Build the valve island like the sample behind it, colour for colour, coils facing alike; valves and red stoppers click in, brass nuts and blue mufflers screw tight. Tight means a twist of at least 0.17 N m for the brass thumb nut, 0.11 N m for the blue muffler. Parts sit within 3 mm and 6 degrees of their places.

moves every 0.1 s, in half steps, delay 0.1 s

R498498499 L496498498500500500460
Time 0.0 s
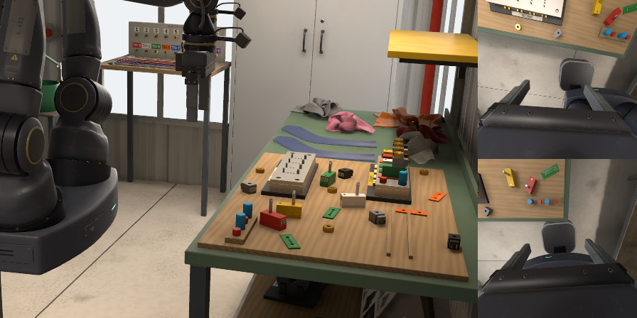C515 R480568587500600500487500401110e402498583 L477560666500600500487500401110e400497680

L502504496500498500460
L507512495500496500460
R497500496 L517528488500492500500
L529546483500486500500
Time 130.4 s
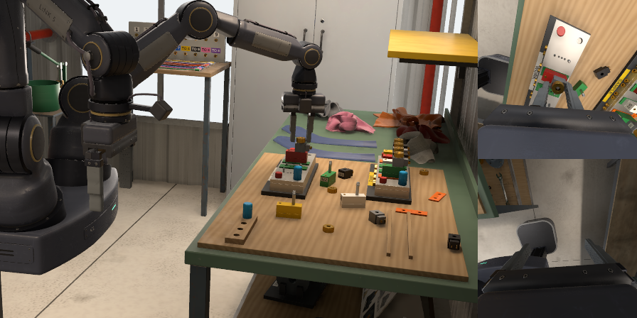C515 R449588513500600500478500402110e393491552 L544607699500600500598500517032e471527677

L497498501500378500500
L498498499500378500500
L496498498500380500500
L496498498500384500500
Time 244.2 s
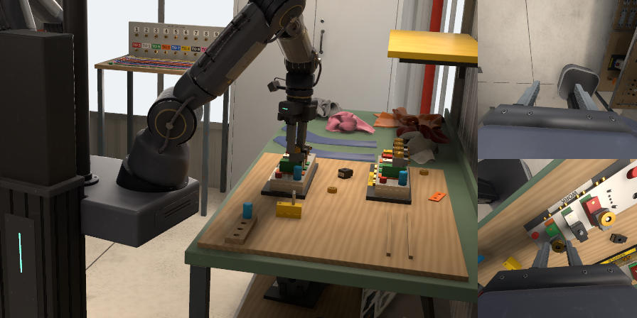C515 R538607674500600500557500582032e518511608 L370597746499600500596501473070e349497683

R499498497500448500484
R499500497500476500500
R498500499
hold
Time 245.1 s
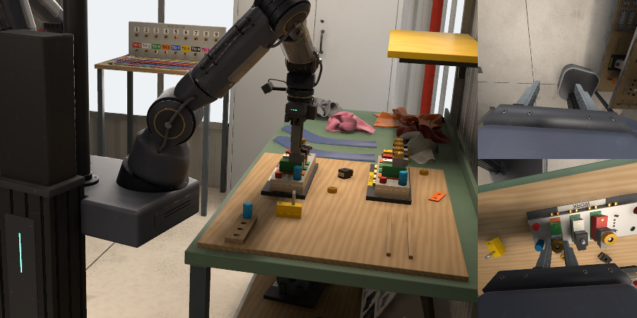C515 R538607674499600500531500595022e520513607 L370597746499600500596501473070e349497682

R498498499498592499500
R498500499498610499500e488488514
R498500499500618500500
R497500496500618500500
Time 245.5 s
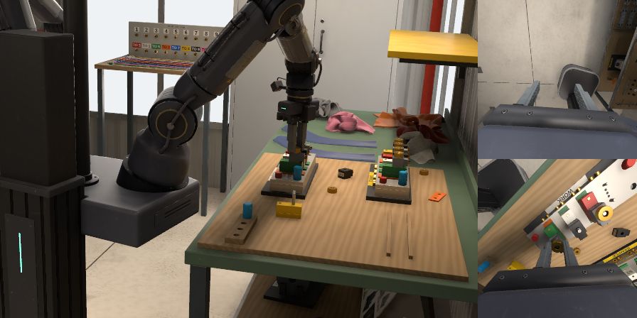C515 R538607674500600500579500562022e517510609 L370597746499600500596501473070e349497682

R499500497500618500500
R499500497500620500500
R499500497500620500500e491492509
R499500497500616500500
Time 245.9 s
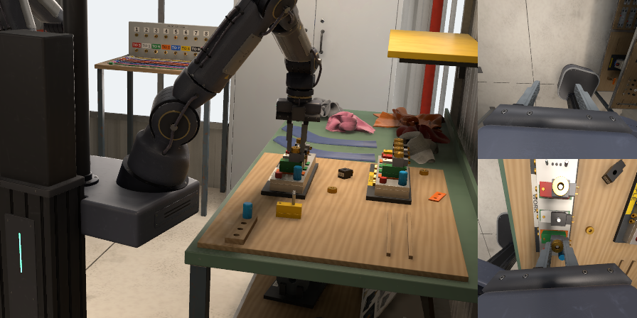C515 R538607674499600501598501481022e514507612 L370597746499600500596501473070e349497682

R499498497500620500500
R499498497498620499500
R499498497498618499500
R499498497498618499500
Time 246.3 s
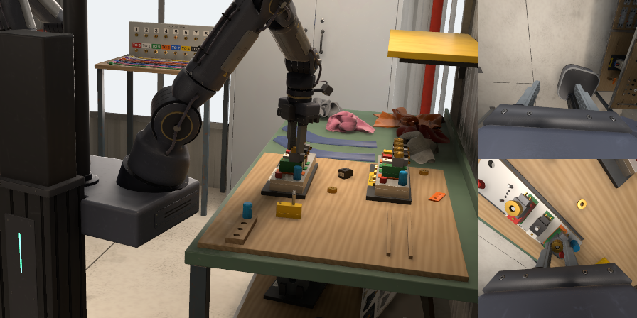C515 R538608674499600501560501420022e512505614 L370597746499600500596501473070e349497682

R499498497500618500500e497496505
R499498497499618502500
R499498497499622502500
R499500497500606500490
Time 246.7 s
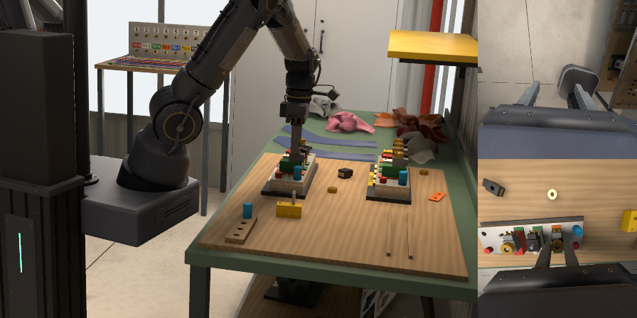C515 R538607674500600501480501402024e510504616 L370597746499600500596501473070e349497682

R499500497498580499500
R497498496500550500500
R499498497499526502500
hold
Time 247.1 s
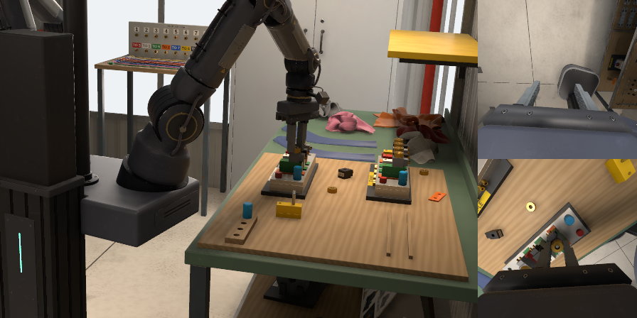C515 R538608674500600501422500437023e509503617 L370597746499600500596501473070e349497683

R499498497500504500504
R499498497500502500500
hold
hold
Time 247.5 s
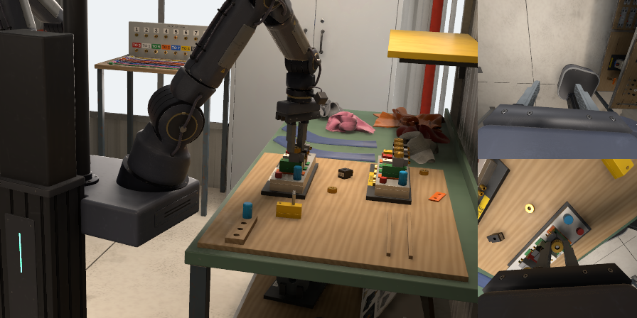C515 R538608674499600501420500440023e509503617 L370597746499600500596501473070e349497683

hold
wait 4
R499498497500522500500
R499498497500546500500
R497498496500578500500
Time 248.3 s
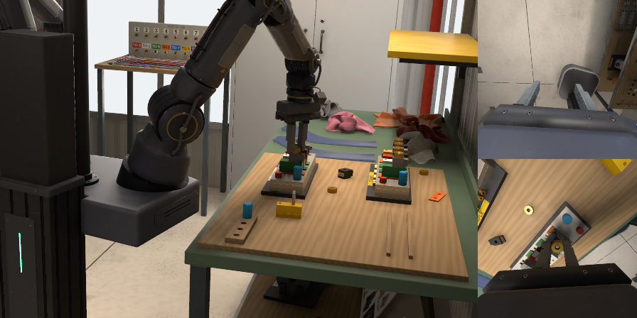C515 R538608674500600501415500448024e509503617 L370597746499600500596501473070e349497683

R496498498499598502500
R496498498499588502490e499502502
R498500499500566500500
R499500497500542500500
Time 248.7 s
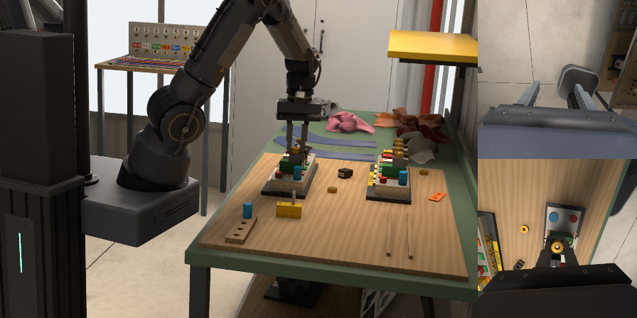C515 R538607674499600501400499505023e508503618 L370597746499600500596501473070e349497682

R499500497500526500500
R498500499500514500500
hold
hold
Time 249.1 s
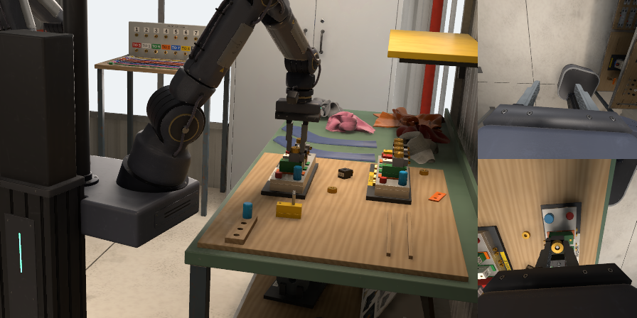C515 R538607674500600500402500520023e508503618 L370597746499600500596501473070e349497682

R499500497500502500510
hold
hold
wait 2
R498498499
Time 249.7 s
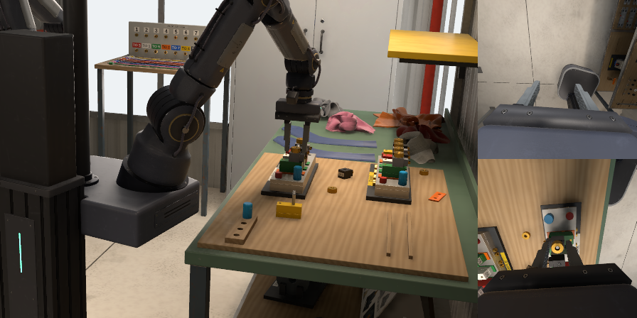C515 R538608674500600500402500521033e508503618 L370597746499600500596501473070e349497682

hold
hold
R499498497
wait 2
R499488497
R499476497
R501454498500494500500
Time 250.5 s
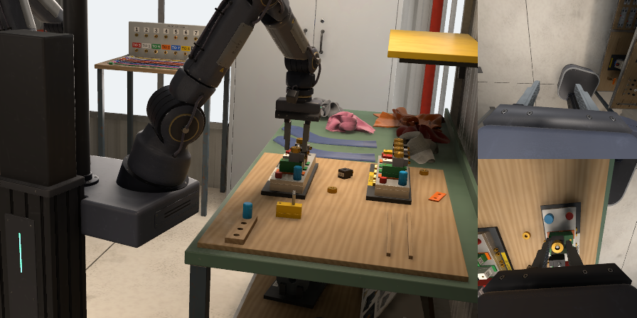C515 R538606674500600500402500521033e507503618 L370597746499600500596501473070e349497682

R503440499500484500500
R508442497500468500500
R513456497500452500505
R518484496500432500500
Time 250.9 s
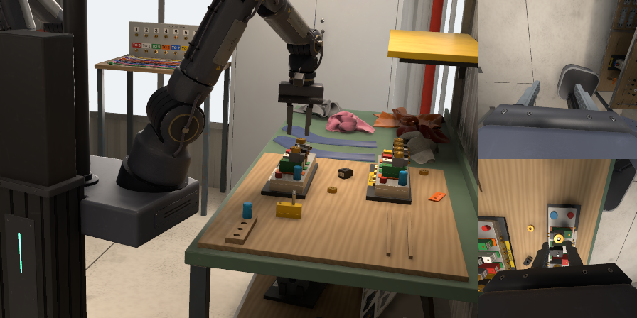C515 R539596674500600500400500509033e503500615 L370597746499600500596501473070e349497682

R525506495500414500500
R528526494500400500500
R530534493500392500500
R530538493500388500500e538522501
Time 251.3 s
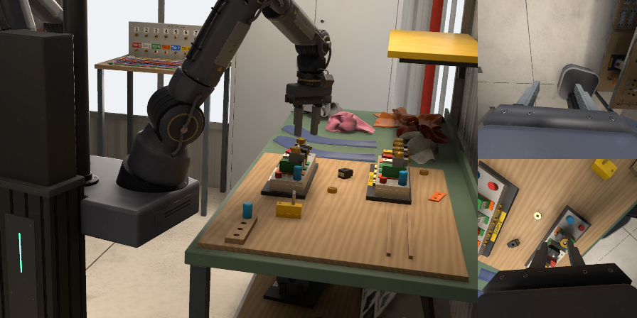C515 R545598673499600500417499444038e505501616 L370597746499600500596501473070e349497682

R530536495501390498500e539524498
R530538493501388498500
R530536495501390498500
R530536495500388500500
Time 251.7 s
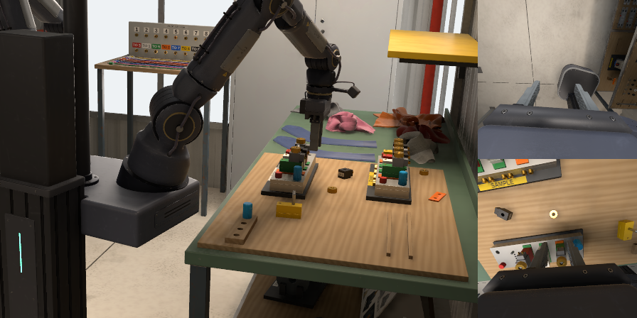C515 R551606672500600500482500402038e513506616 L370597746499600500596501473070e349497682

R530536495500388500500
R530536493500388500500
R529536492501388498500e540538487
R528534494501394498500
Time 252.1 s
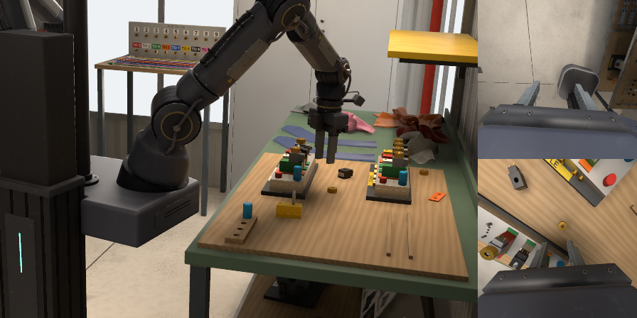C515 R558613671499600500558500419038e521512616 L370597746499600500596501473070e349497682

R525532495500406500500
R520534497500424500500
R513536497501446498500
R505534498501470498500
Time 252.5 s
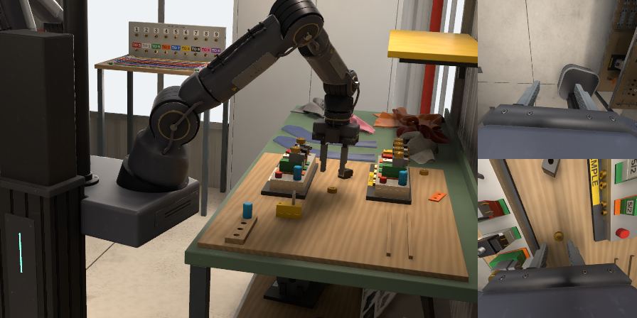C515 R563621670499600500594501467038e528520614 L370597746499600500596501473070e349497682

R501530498500486500500
R498520499
R498510499
R498502499
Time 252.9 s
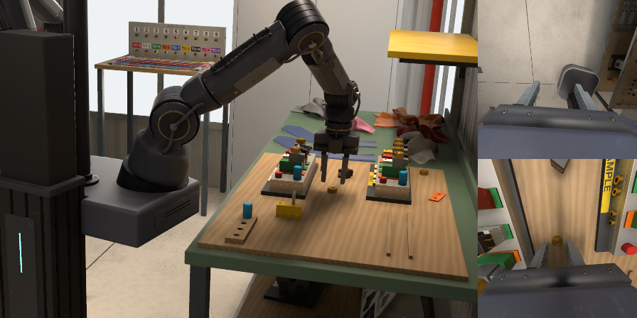C515 R564627671499600500597501477038e531524614 L370597746499600500596501473070e349497682

hold
hold
R497504496
R496512496
R496520496
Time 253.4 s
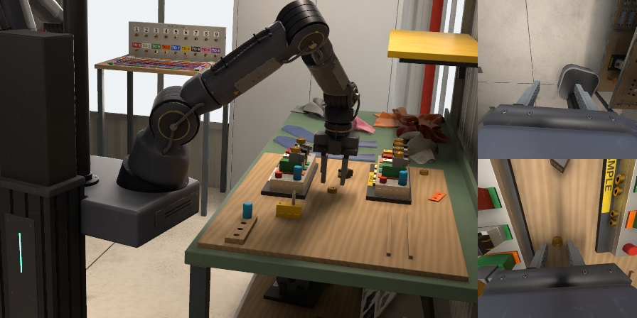C515 R563628670499600500597501476038e532524614 L370597746499600500596501473070e349497682

R498520499
R498516499
R498510499
R499506497
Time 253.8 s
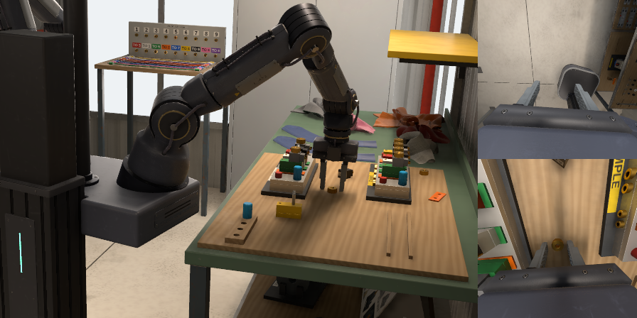C515 R563632670499600500597501476038e533526615 L370597746499600500596501473070e349497682

hold
hold
R498498499501500498478
hold
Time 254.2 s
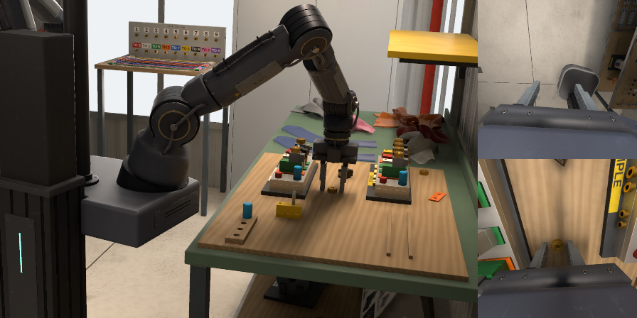C515 R563632670499600500597501476038e534526615 L370597746499600500596501473070e349497682

R498498499500500500500
hold
hold
hold
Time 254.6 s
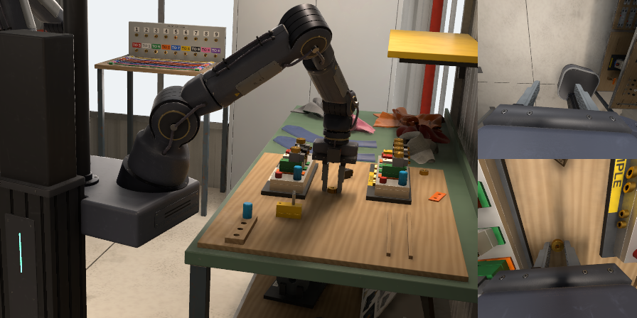C515 R563632670500600500597500476023e533526615 L370597746499600500596501473070e349497682

hold
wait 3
R498486499
R498470499500498500500e492490489
R496446500500494500500
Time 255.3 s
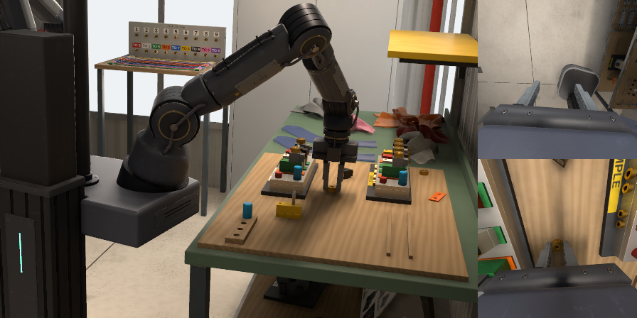C515 R563632670500600500597500476023e533526615 L370597746499600500596501473070e349497682

R491426504500486500500
R479408514500468500500
R466404523500446500500
R452412534500420500500
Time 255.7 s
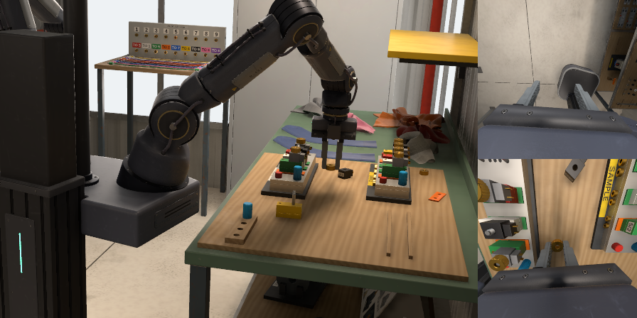C515 R560615672500600500600500493023e528519613 L370597746499600500596501473070e349497682

R441422542500402500500e479480496
R437432544500398500500e487490498
R442442540500404500500e493494501
R452458534500420500500
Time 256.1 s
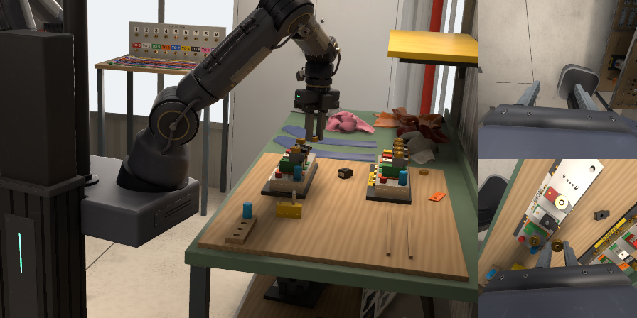C515 R549600681500600500583500556023e522514612 L370597746499600500596501473070e349497682

R461478528502436501500
R473510518502456501500
R483532512500472500500
R491538504500488500500
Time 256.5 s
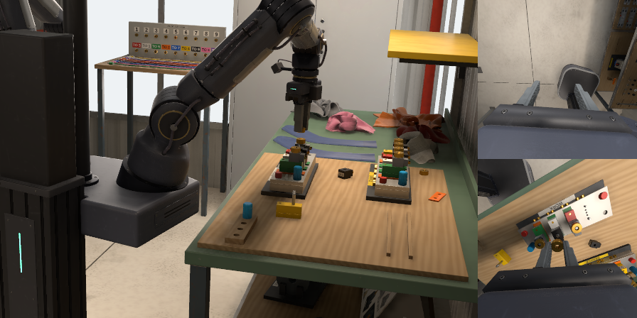C515 R542598686499600500552500585023e523515613 L370597746499600500596501473070e349497682

R496532500
R499516497
hold
R498498499500500500500
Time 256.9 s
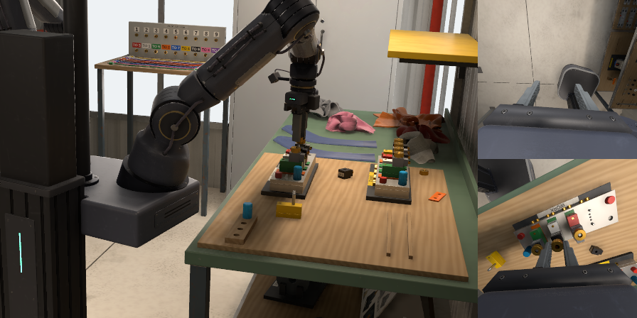C515 R541603686499600500549500587023e526517614 L370597746499600500596501473070e349497682

R498498499
hold
hold
R499500497
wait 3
R501500498
R503504499
